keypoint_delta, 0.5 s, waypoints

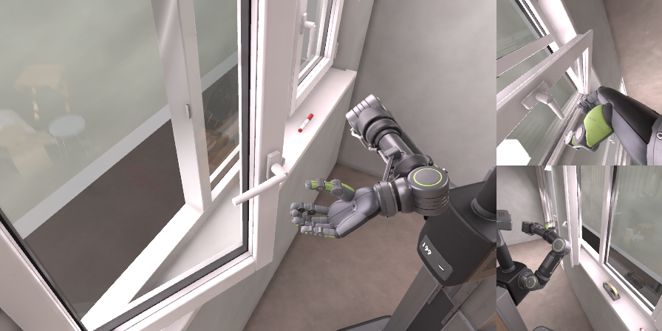R 110 507 452, -95 -31 8, -31 95 -7, 51, tips 16 16 113, 25 84 113, 6 84 114, -11 85 111, -28 85 97. Camera 952, 0 68 73, 100 -1 0

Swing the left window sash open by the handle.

R509499502499498494498507492t500500500i499501500m500500500r500500500l500501500
